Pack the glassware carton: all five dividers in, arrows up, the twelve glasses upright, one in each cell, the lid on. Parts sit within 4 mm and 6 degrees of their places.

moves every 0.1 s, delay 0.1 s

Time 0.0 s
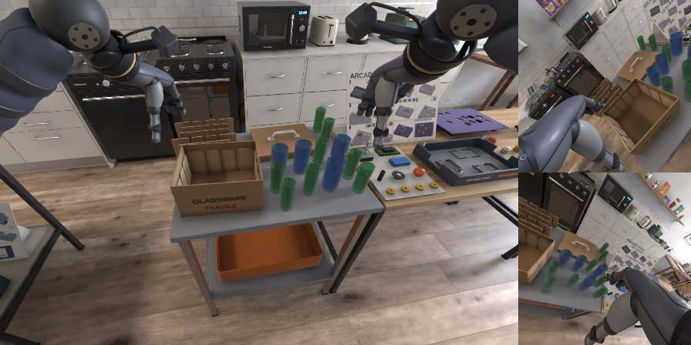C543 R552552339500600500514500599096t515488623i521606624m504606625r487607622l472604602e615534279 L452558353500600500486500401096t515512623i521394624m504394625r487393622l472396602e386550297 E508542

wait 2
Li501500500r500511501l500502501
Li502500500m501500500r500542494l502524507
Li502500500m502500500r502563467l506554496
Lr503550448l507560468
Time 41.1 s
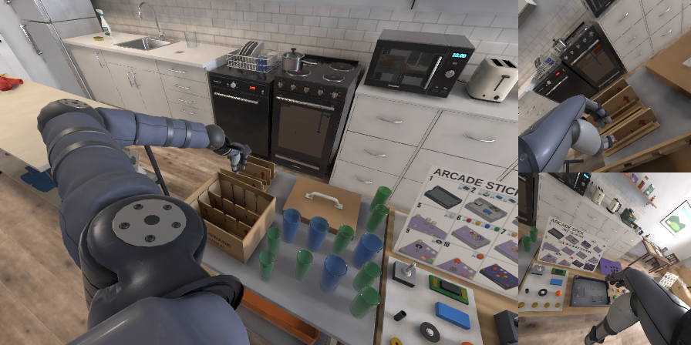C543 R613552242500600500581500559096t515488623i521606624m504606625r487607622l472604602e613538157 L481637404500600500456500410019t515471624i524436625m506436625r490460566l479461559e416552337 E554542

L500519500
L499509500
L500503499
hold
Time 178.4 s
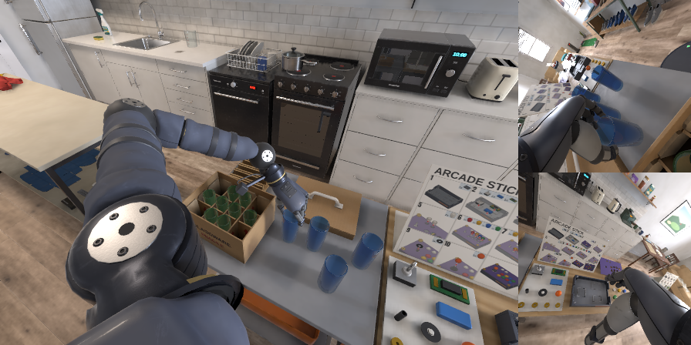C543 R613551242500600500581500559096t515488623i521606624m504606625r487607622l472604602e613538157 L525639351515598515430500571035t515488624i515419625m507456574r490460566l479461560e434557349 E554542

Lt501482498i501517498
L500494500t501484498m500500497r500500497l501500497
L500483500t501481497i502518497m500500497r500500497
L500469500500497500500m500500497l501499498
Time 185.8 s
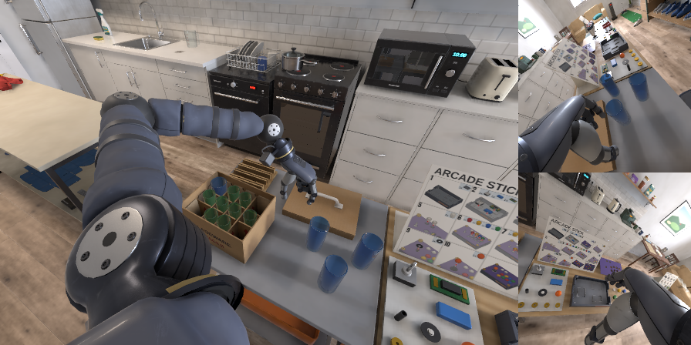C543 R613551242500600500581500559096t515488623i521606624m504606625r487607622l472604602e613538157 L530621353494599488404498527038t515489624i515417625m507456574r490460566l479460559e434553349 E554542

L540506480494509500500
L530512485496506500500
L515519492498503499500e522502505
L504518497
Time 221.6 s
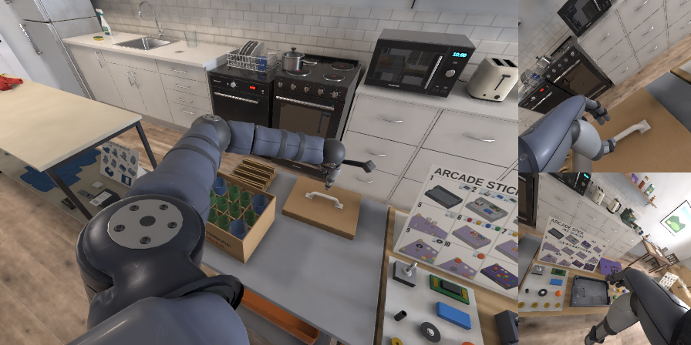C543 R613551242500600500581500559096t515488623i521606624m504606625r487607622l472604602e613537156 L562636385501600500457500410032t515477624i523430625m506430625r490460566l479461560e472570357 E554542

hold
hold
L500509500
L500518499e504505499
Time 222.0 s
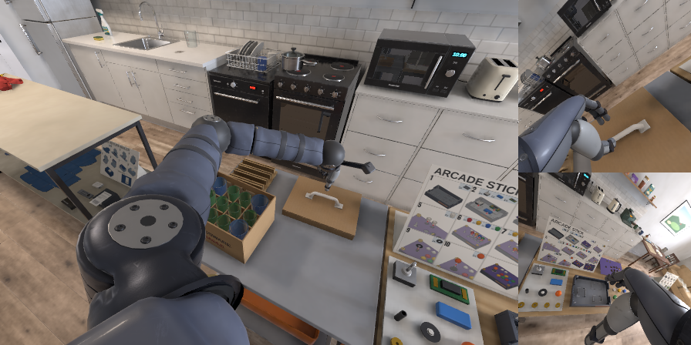C543 R613551242500600500581500559096t515488623i521606624m504606625r487607622l472604602e613537156 L562636385500600500457500410032t515477624i523430625m506430625r490460566l479461560e472570357 E554542

L500525499e506505499
L500526500e506509498
L499525500
L500521499
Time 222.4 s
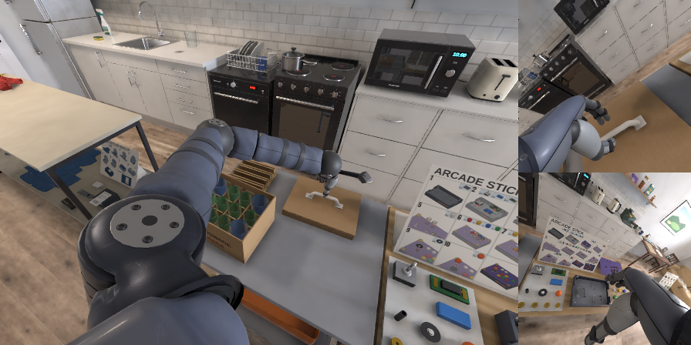C543 R613551242500600500581500559096t515488623i521606624m504606625r487607622l472604602e613537156 L561646385500600500457500410032t515477624i523430625m506430625r490460566l479461560e474573356 E554542

L500514500
L500506500
L500502500
hold
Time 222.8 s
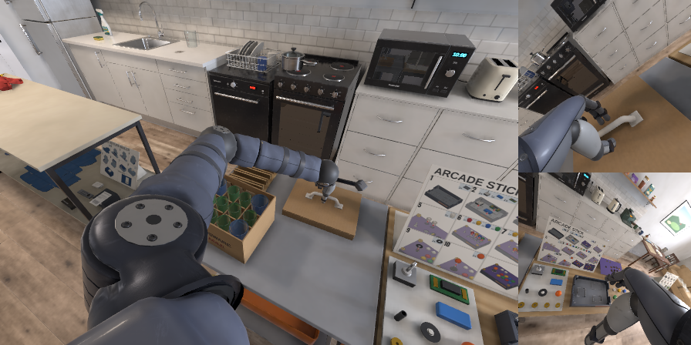C543 R613551242500600500581500559096t515488623i521606624m504606625r487607622l472604602e613537156 L562652385500600500457500410032t515477624i523430625m506430625r490460566l479461560e475576355 E554542

hold
hold
Lt500495500i500505500m500505500
hold
Li500505500m500505500
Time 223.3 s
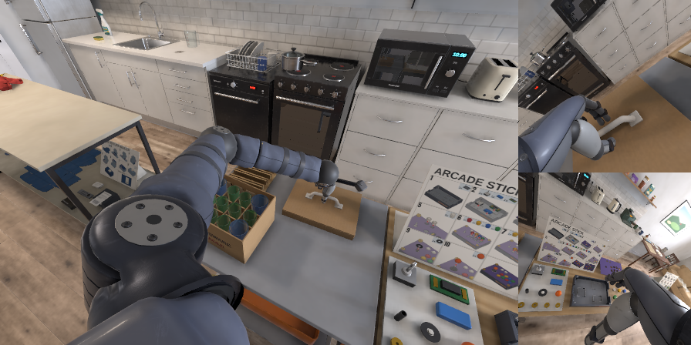C543 R613551242500600500581500559096t515488623i521606624m504606625r487607622l472604602e613537156 L562653385500600500457500410027t515474624i523432625m506432625r490460566l479461560e475576355 E554542

Lt500496500i500505500m500505500
Lt500496500i500505500m500505500
Lt500496500i500505500m500505500
Lt500496500i500505500m500505500
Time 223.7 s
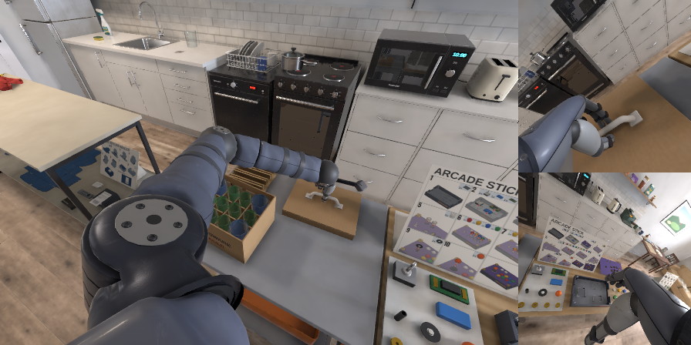C543 R613551242500600500581500559096t515488623i521606624m504606625r487607622l472604602e613537156 L562653385500600500457500410016t515469624i523439625m506438625r490460566l479461560e475576355 E554542

Lt500496500i500505500m500505500
Lt500496500i500506500m500505500
Lt500501500i500504500m500501500
Lt500496499i500502499m500502499r500500499l500500499
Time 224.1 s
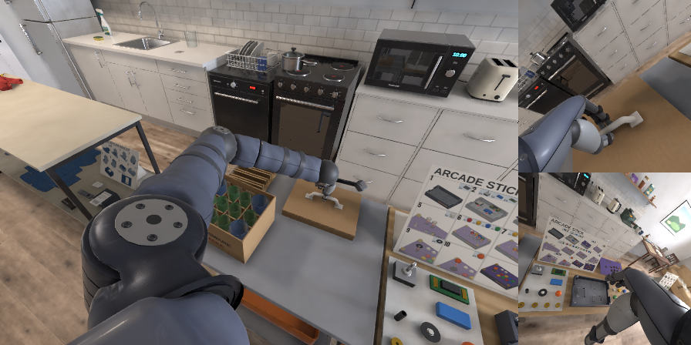C543 R613551242500600500581500559096t515488623i521606624m504606625r487607622l472604602e613537156 L562653385500600500457500410009t515467625i524444626m506443626r490460566l479461560e475576355 E554542

Lt501490497i499503498m500503498r500500497l500500497
Lt501487496i499504498m500505498
Lr500500497l501499497
L500493500i499506498m499506498r500500497
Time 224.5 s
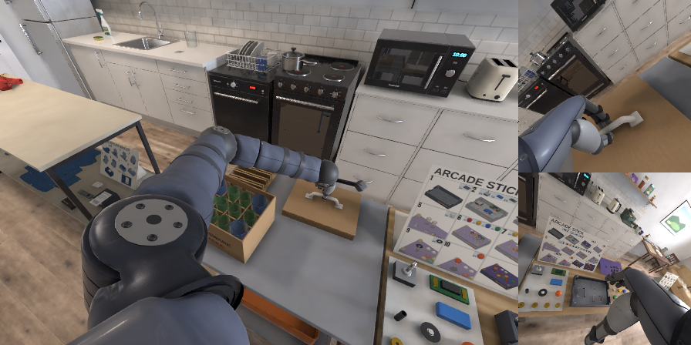C543 R613551242500600500581500559096t515488623i521606624m504606625r487607622l472604602e613537156 L562653385500600500457500410007t515465624i524444626m507443625r490460563l478461557e475576355 E554542

L500482500t501489497m499506497l501499498
L500468500r500500497l500500498
L500456500
L499449500m500505498r500499497l500500498e491479504
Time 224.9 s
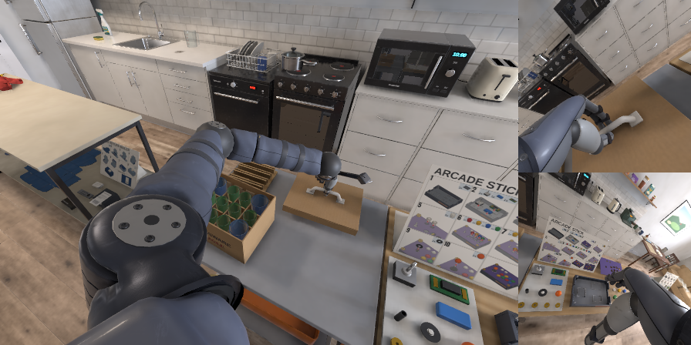C543 R613551242500600500581500559096t515488623i521606624m504606625r487607622l472604602e613537156 L561643385500600500457500410007t515466624i524444625m506444625r490460560l479460554e473573356 E554542

L497446500e491477504
L491448497r500499498l500499498e486478503
L481453495
L468463493499501501500
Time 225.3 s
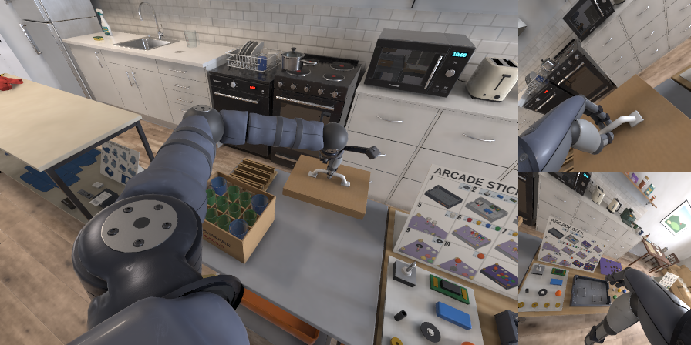C543 R613551242500600500581500559096t515488623i521606624m504606625r487607622l472604602e613537156 L559620384501600500457501410007t515465624i524444625m506444625r490459558l478459552e468564358 E554542

L457476490r500499499l500499499
L450488488500502500500
L448496488500502500500
L447499488499502500500r499499499
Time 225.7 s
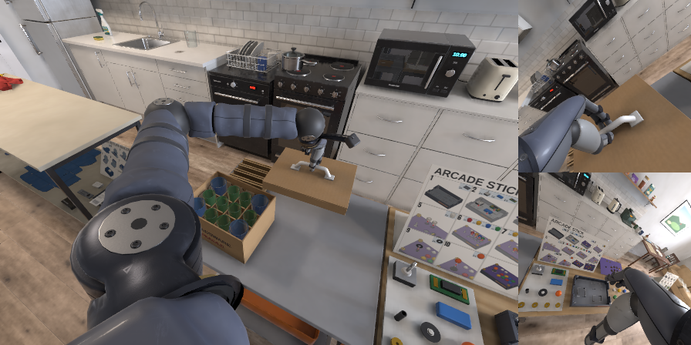C543 R613551242500600500581500559096t515488623i521606624m504606625r487607622l472604602e613537156 L540611380500600500455501411007t515465624i524444625m506444625r490458557l478458551e451559355 E554542

L448500487499502500500
L448500487
L448500487500502501500
L447500487e451489464
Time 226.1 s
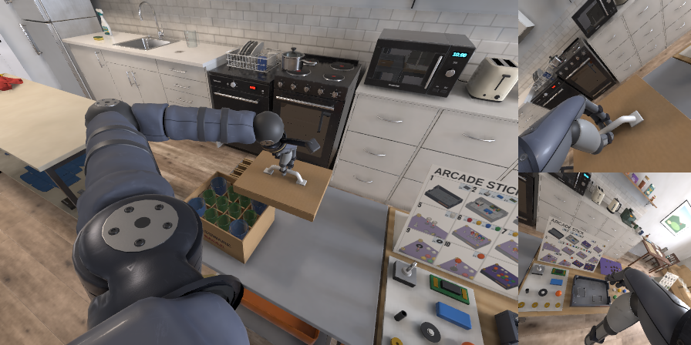C543 R613551242500600500581500559096t515488623i521606624m504606625r487607622l472604602e613537156 L517611374500600500453500412007t515465624i524444625m506444625r489457556l478458551e428555346 E554542

L447500487499502500500e453490458
L448500488499502500500
L448500488500502500500
L449500487
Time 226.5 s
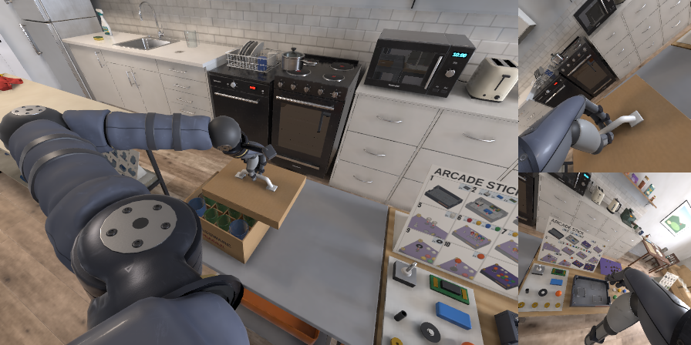C543 R613551242500600500581500559096t515488623i521606624m504606625r487607622l472604602e613537156 L495612369500600500451500413007t515465624i524444625m506444625r489457556l478458551e408550328 E554542

L452500488500501500500e472487448
L463505491499502500500e483492461
L478513495e490497478
L490515498
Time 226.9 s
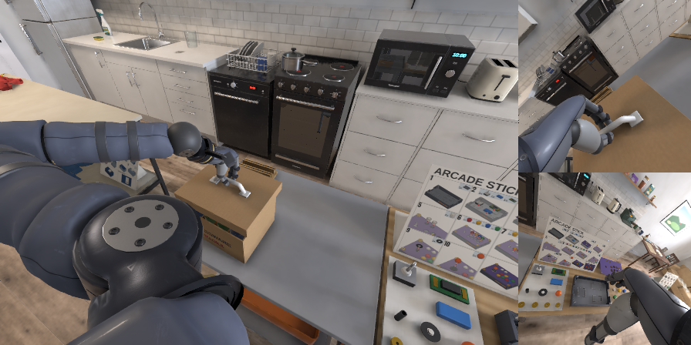C542 R613551242500600500581500559096t515488623i521606624m504606625r487607622l472604602e613537157 L477613365501600500449500414007t515465624i524444625m506444625r489457556l478458551e396545307 E554542

L497510501500500501500
L499505501
hold
hold
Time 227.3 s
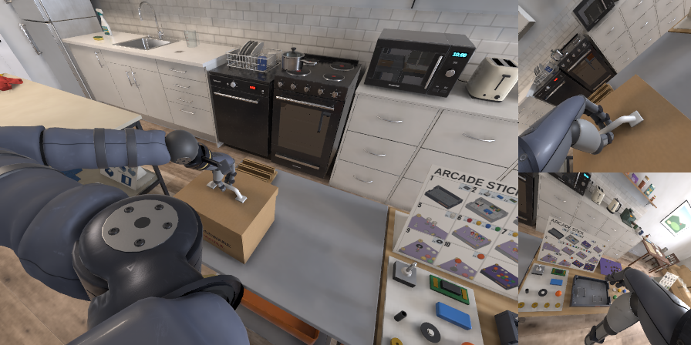C543 R613551242500600500581500559096t515488623i521606624m504606625r487607622l472604602e613537156 L475617364500600500448500414007t515465624i524444625m506444625r489457556l478458551e395545305 E554542

hold
hold
L501505501
L502509501
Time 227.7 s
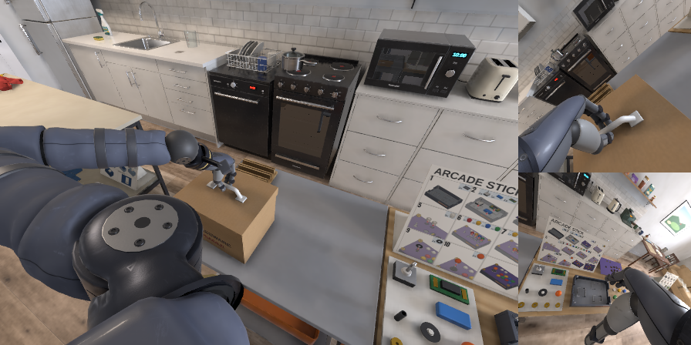C543 R613551242500600500581500559096t515488623i521606624m504606625r487607622l472604602e613538156 L475617364500600500448500414007t515465624i524444625m506444625r489457556l478458551e395545305 E554542

L501509500501500500500
L501508500
L500510499
L500511500
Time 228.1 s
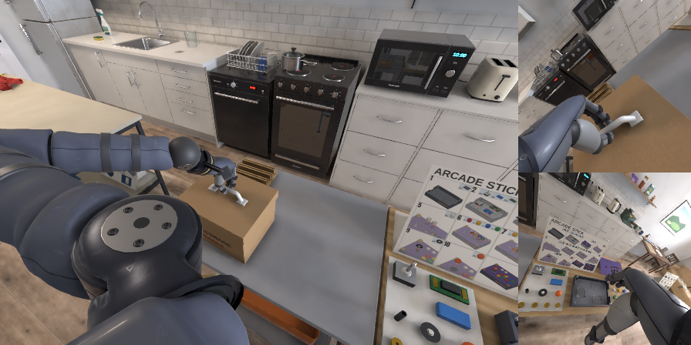C543 R613551242500600500581500559096t515488623i521606624m504606625r487607622l472604602e613538156 L475622364500600501448500414007t515465624i524444625m506444625r489457556l478458551e395547307 E554542

L500512500
L500511500
L500508500
L500505500
